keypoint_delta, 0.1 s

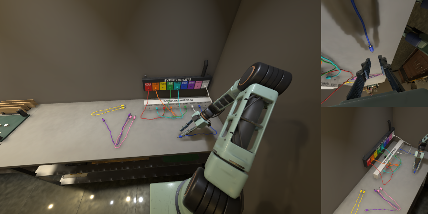R 168 678 442, -63 77 -11, 18 0 -98, 30. Base. Head -4 44. Camera 756, 0 69 72, 100 0 0

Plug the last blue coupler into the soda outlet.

R501505501499500500499500500 B500500500 E501501
